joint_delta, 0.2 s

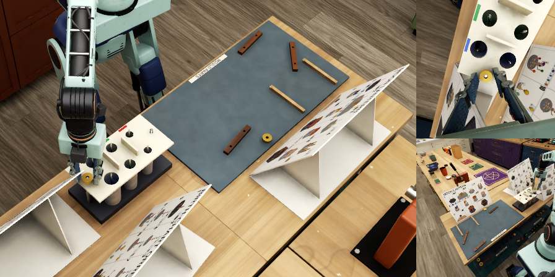R joints 44 45 8 69 -6 66 -171, 501 -389 143, 0 0 -100, 71 70 0, 36. Torso joints 406. Base. Camera 1296 -801 1539, -41 42 -81, 62 78 9

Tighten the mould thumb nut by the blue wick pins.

R499500499500501500503500 B500500500
